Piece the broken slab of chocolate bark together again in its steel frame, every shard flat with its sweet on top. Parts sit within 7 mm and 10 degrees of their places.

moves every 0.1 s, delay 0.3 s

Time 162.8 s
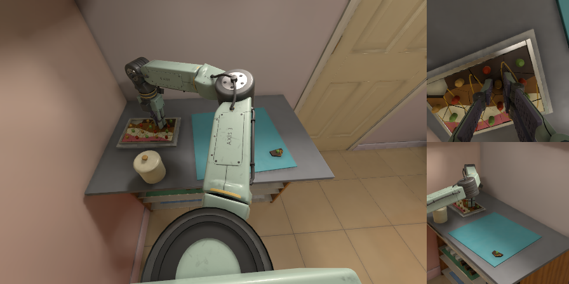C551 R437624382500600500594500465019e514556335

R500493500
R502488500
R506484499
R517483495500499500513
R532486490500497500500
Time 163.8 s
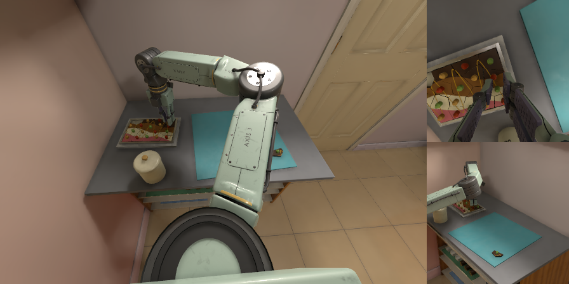C551 R457614376500600501595500470024e533549327

R561501483500495499500
R561500483499495500500
R562500482499496500500
R562500482499496499500
R560500483499495499500
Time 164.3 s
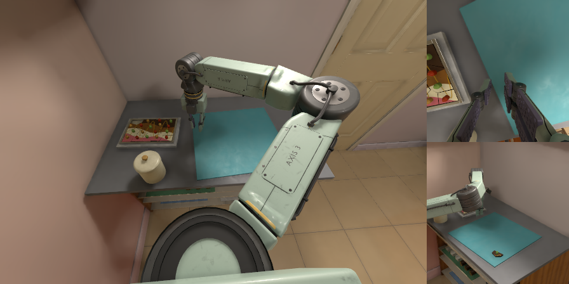C551 R490614366500600501598501479023e560549308

R560500483499495500500
R560501482499495500500
R562501482500495499500
R561500483500496499500
R562501483499496499500
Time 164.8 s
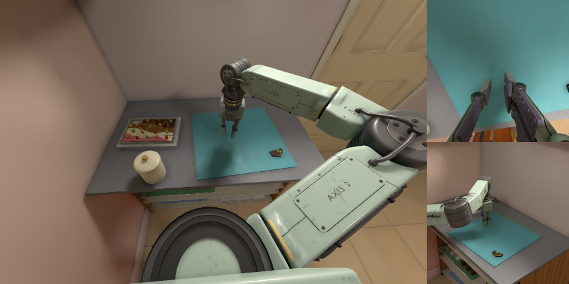C551 R527615355499600500599501488023e578551283

R561504483499495500500
R557507483500495500500
R550509485500496499500
R537510489
R521508494500499499500
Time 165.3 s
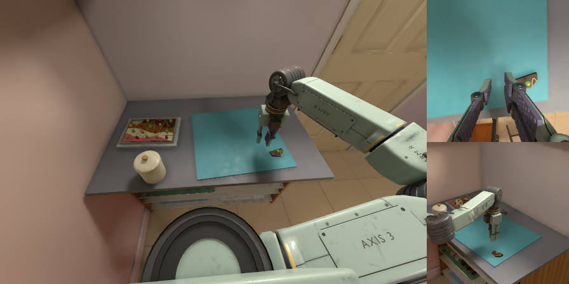C551 R556616346499600500600501496023e586556260

R510505498
hold
hold
hold
hold
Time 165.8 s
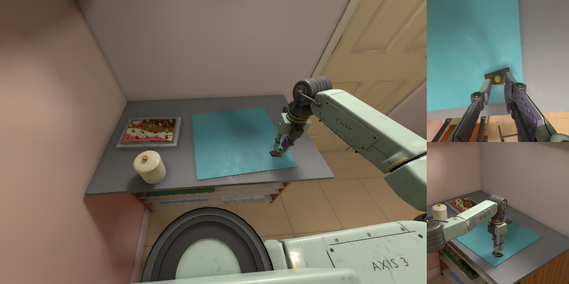C551 R568620343500600500600500499023e587558254

R499505500
R499510500e502510500
R499512500e502510500
R500511500500500500496
R500508500
R500506500
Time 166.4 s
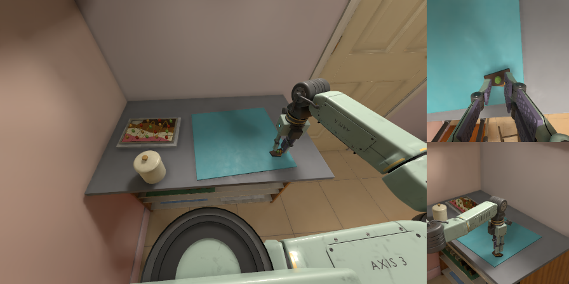C551 R567623343500600500600500499023e587561254

hold
hold
R500500500500500500490
hold
hold
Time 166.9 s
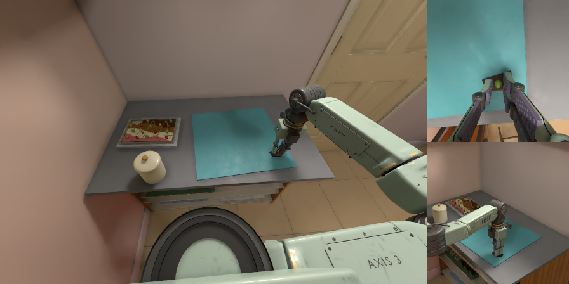C551 R567626343500600500600500499019e587562255

hold
hold
R500500500500500500497
hold
hold
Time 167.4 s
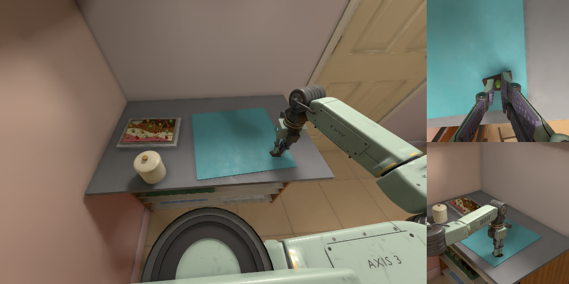C551 R567626343500600500600500499011e587562255

R500494500
R499488500
R496482501
R490480502
R476481507500501500500
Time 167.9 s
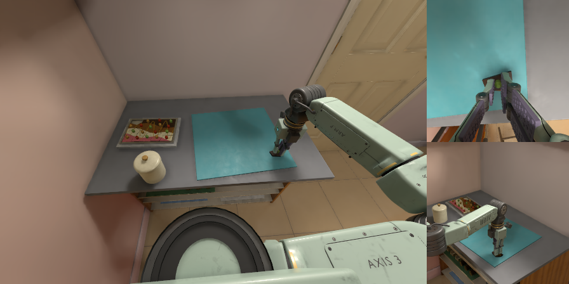C551 R567624343500600500600500499011e587561255

R460486511500502501500
R448493515500503500500
R442498516500503500500
R437500517500503500500
R438500517500503501500
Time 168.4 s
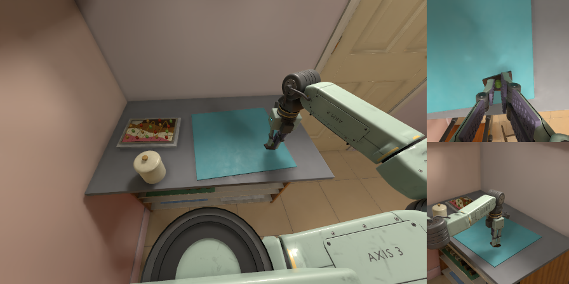C551 R554615347500600500600500496011e585555264

R436500518500503501500
R439500518500503500500
R439500517500503500500
R437500517500503501500
R437500518500503501500
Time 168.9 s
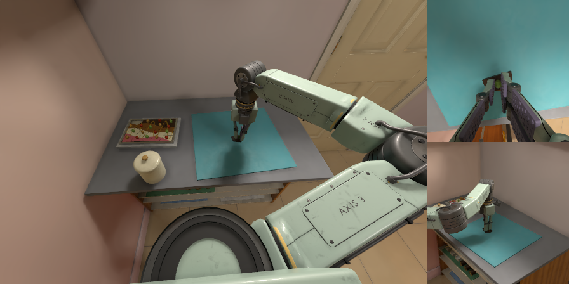C551 R520615356500600500600500490011e575550289

R438500517501503501500e462501543
R439500517501503500500e459502540
R440500517501503500500
R438499517501504501500
R439499517500504501500
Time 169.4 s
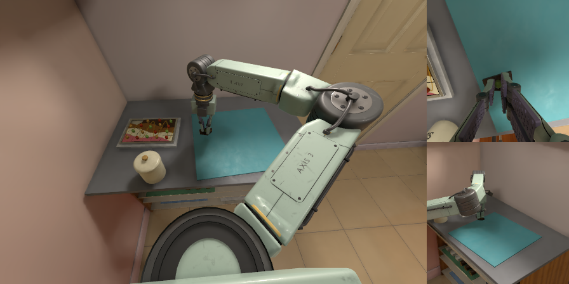C551 R485615366500600500599500485011e554550314

R439500518500503501500
R438500518501503500500
R437500518501503500500
R439500518501503501500
R438501518501503501500
